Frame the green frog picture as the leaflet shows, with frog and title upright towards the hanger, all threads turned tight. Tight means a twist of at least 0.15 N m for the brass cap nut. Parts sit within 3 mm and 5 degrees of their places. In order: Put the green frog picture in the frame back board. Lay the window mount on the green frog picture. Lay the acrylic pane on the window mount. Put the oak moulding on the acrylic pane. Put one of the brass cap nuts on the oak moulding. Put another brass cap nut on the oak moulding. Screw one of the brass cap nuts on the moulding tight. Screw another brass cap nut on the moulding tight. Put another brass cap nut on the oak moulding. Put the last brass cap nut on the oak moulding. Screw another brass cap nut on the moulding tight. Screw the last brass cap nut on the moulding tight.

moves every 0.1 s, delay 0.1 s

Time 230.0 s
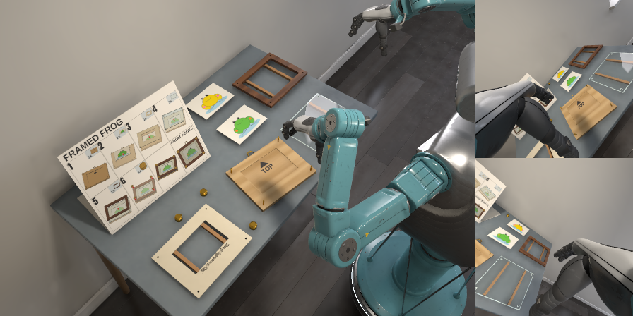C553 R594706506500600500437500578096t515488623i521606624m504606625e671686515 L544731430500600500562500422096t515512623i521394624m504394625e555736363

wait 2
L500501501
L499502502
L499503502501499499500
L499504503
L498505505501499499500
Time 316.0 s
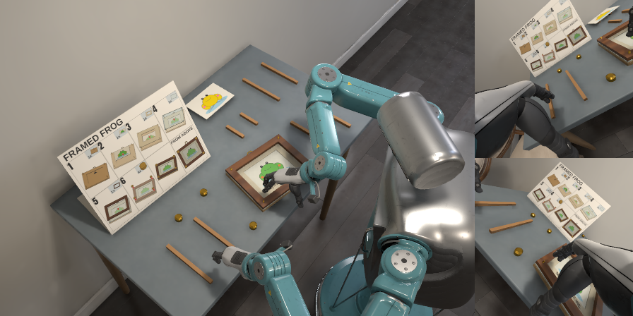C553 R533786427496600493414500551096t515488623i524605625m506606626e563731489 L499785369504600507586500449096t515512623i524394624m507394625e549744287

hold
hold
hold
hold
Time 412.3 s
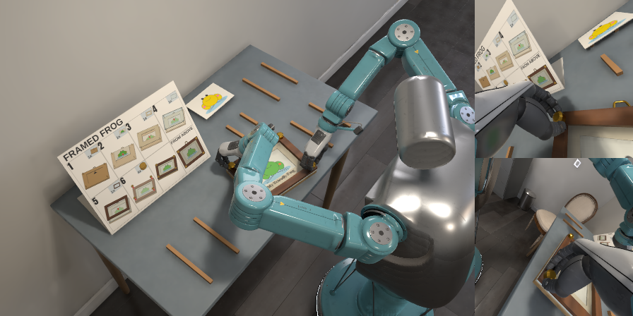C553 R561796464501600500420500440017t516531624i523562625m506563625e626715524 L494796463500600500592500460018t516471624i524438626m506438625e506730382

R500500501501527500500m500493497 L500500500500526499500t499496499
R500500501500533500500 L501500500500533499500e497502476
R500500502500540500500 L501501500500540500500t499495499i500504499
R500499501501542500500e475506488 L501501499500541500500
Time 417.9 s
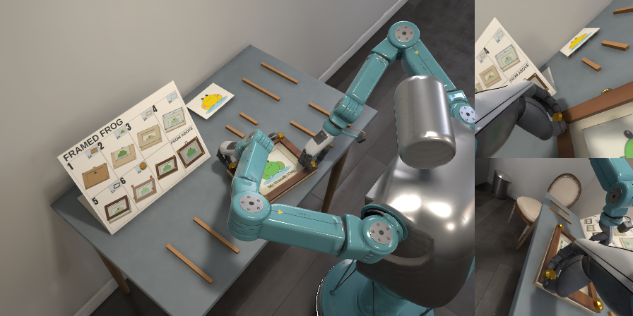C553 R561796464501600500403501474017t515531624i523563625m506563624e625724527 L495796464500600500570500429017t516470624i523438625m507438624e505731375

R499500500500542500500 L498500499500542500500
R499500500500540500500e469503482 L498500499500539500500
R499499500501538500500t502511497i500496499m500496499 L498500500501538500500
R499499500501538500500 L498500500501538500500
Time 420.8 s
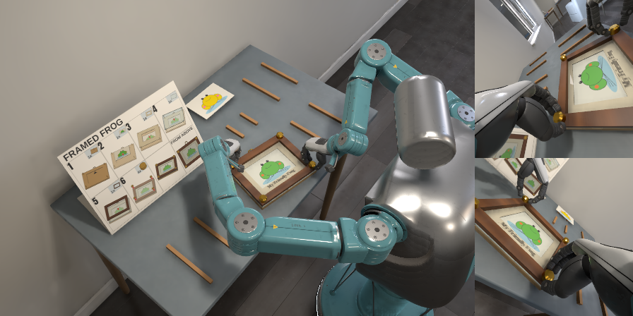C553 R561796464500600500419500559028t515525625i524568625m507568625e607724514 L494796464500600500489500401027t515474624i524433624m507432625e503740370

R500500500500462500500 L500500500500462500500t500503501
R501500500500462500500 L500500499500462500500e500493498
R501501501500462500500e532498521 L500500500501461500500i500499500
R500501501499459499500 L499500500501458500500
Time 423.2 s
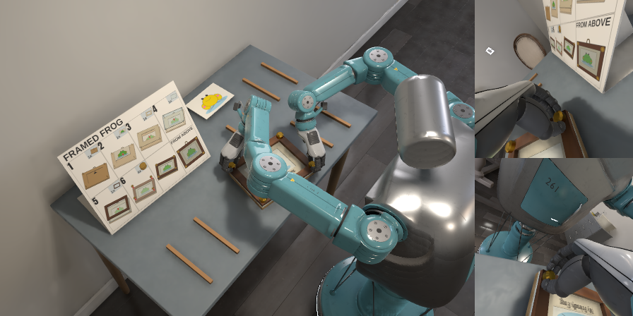C553 R561796464500600500522500402018t515531624i523562624m507565624e613741522 L494796464500600500574500567018t515470624i523435625m506438625e516737410

R500500500500538500500i500497499m499496498 L499499499501537500500t501487496
R500499500500543500500t502512497i499495499m500494498e527483515 L499499499500542500500t501486496i500507499m500506498
R499499500500544500500t502513496 L499499500500545500500i500507498
R499499500500541500500m500493498e519469505 L499499500500542500500t500487496e487492464
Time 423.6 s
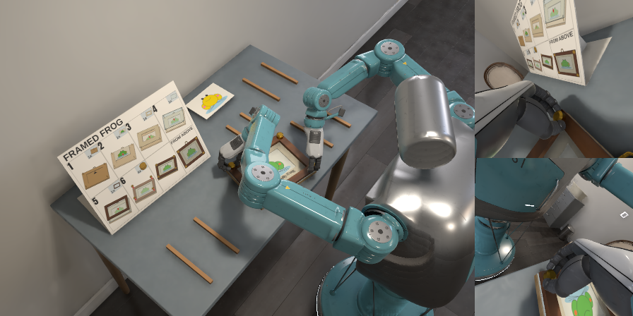C553 R561796464501600501462501408017t516532624i523563625m507565624e624734528 L494796463500600500599500514017t516469624i524436625m507438625e509732396

R499499501500536501500i499494498e511462498 L499499500500536500500t500488496i499505498
R500499501500532500500 L500500500500532500500t500489497m499505498
R500500500499530499500e502483496 L500499500500531500500i499505499
R500500500499530500500e503507503 L500499500500531499500t499494498i499503499m500503499
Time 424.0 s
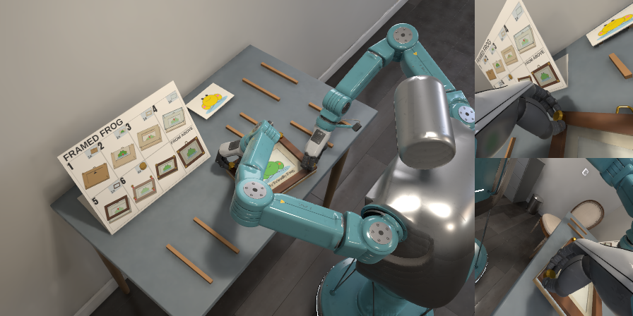C553 R561796464501600500422501437017t517532624i523562624m507565624e627721527 L494796463500600500593500463017t516469624i524436625m506438625e506731383

R500499500500532500500e501523507 L500500500500531499500t499493498i499504499
R500500501500536500500t500511497 L501500500500535500500
R500500501500541500500 L501500500500540500500i500504499e498501475
R500499501501542500500 L501500500500541499500m500504498
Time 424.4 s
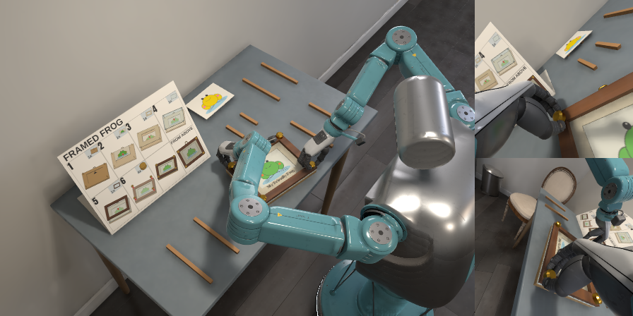C553 R561796464501600500401501485017t516532624i523563624m507565625e624729527 L494796463500600500561500421017t515469624i523436625m506437625e504732373

R499499501500540501500 L501500500500539499500t500491498i500505499m500505498
R499499500500538501500e469502481 L500500500500538500500t500489498i499506499m500506498
R500499500500538500500 L500500500500538500500t501488497m500507498
R500499500500538500500e468494474 L500500500500538500500t501489497m500506498e498522505
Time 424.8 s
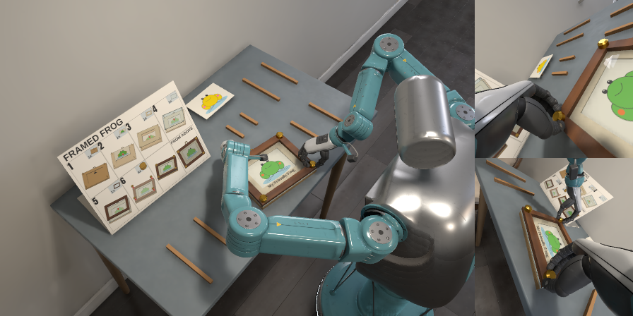C553 R561796464500600500407500536017t516531624i523562624m506564624e611731520 L494796464500600500516500401017t515469624i524436625m507438625e504735369

R500499500500540500500 L501500500500540500500t500492497i500504498m500504498
R501499500501542499500e470501471 L501500500500542500500t499495498i500503499m500503499
R501499500501538499500e476494472 L501500500500539500500t499496499i500502499m500502499
R501499500501532500500t500511497i500495499m500494498e483487476 L502499500500533500500t500495499i499503499m500503499
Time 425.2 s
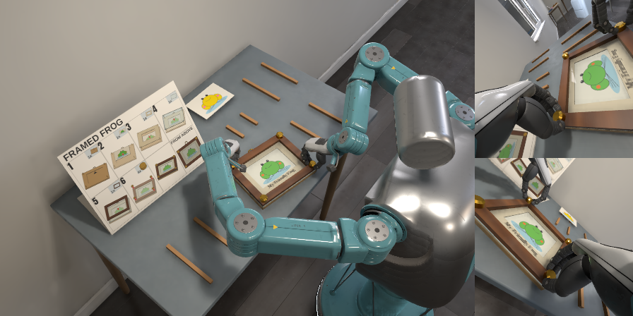C553 R561796464500600500443500582017t516532624i523562624m507565625e599729508 L494796464500600500458500409017t515469624i524436625m507438625e504744378

R501498500500520500500t500504499i500498500m500498499 L501499499500521500500t500498500i500501500m500501500
R501498500500506500500t500499500i499500500m500500499e498494495 L501498500500507500500t500499500i500499500m500499500
R501498500500491500500t500499500i499501500m500501500 L501499500500491501500t500501500i500499500
R500498500500478500500t500499500i500502500m500501500 L500499500500478501500t500501500i500498500m500498500
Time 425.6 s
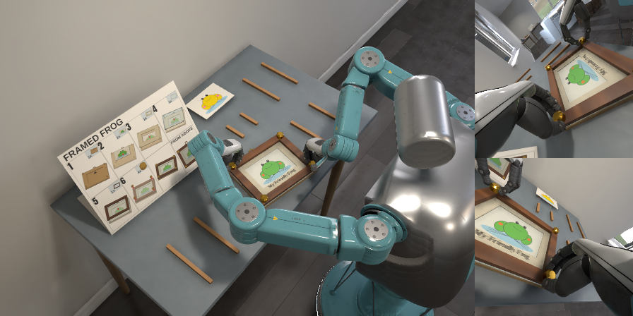C553 R561796464500600500462500593020t516530624i523563625m507566625e597726505 L494796464501600500438500421020t515471624i524435625m507436625e505744381

R500499500500467500500t500498500i500502500m500502500 L500499500500467500500t500502500i500497500m500498500
R500500500500460500500t500495500i500504500m500505500e524491524 L499500500500460500500t501504499i500495500m500495499
R501500500500459500500t500493500i500505500m500505500 L500500499500459500500t501506500m500494500
R501500500500461500500t499495500i500504500m500503500 L501499500501461500500
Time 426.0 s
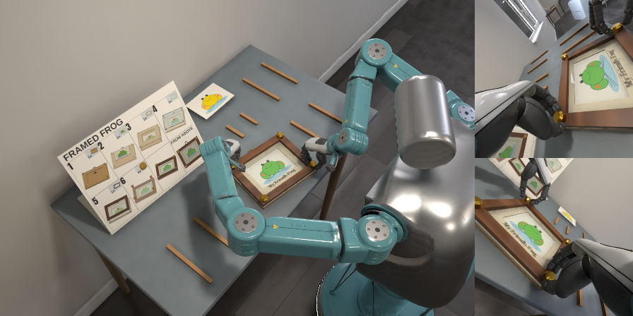C553 R561796464500600500422500563027t516526624i523567625m507570625e607723514 L494796463500600499485499401027t515474624i524431625m507432625e503739370

R500500500499463500500i500503500e531499525 L501499500501462500500
R500500500499463500500 L500500500500463500500e501491500
R500500501499462500500 L499500500500462500500
R500500501499460500500 L499500501501459500500
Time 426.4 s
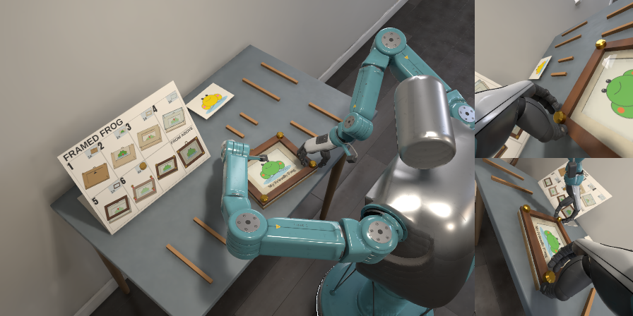C553 R561796464501600500401501510033t515523624i523571625m507571625e620723523 L494796463500600499540499408033t515477624i524429625m507429625e504735370

R500501500499459500500e523491510 L500499501501458500500
R500500500499463500500e513482501 L500499501501463500500
R499499500499470500500e504478494 L499499500500469501500e501500514
R499499500500473500500 L500500500500472500500
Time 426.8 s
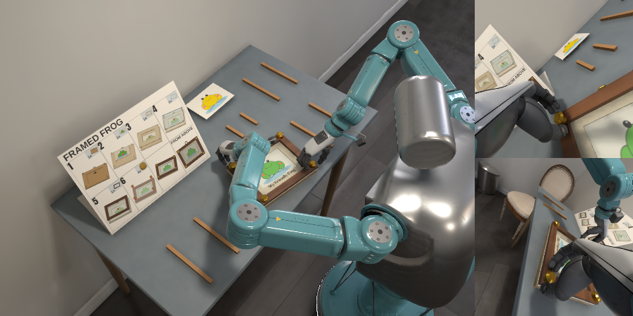C553 R561796464501600500413501451033t515523624i523571625m507571625e626717525 L494796463500600501586500449033t515477624i524429625m507429625e504735378

R499499501500474500500e500503501 L501500500499473500500e505497525
R499500501500474501500e502531512 L500501501499473500500
R500501501500473500500e501544514 L500500501500473500500
R500501500500469500500 L500501500500470500500e508498526
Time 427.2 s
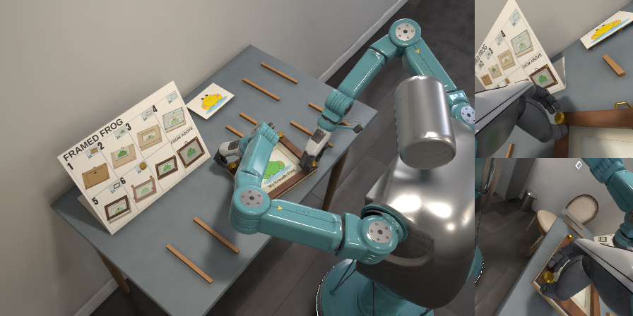C553 R561796464500600500435500424033t515523624i523571625m507571625e627726527 L494796464500600500598500482033t515477624i524429625m507429625e507735389

R500500499500462500500 L500499500500463500500
R501500500500457500500 L500500500500458500500e514503537
R500500500500455500500 L500501500499456500500e517502537
R500500499500458500500t500505500i500496500m500496500 L500500500499459501500t500494500i500504500m500505500e519499535
